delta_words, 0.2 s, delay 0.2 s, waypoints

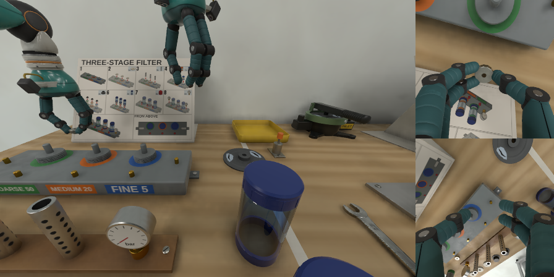R -44 6 302, -1 100 1, 69 1 -72, 39, tips 0 -29 145, 12 28 147, -12 28 147. L -378 139 368, 1 100 0, -98 1 -20, 16, tips 0 18 145, 12 -16 146, -12 -14 146. Base. Head 0 25. Camera 215, 0 42 91, 100 0 0

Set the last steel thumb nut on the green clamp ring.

R down 1 open 1t500500500i500500500m500500500 L right 26 up 90 near 17 cw 26 close 15t500492497i500507498m500506498 B500500500 E501500
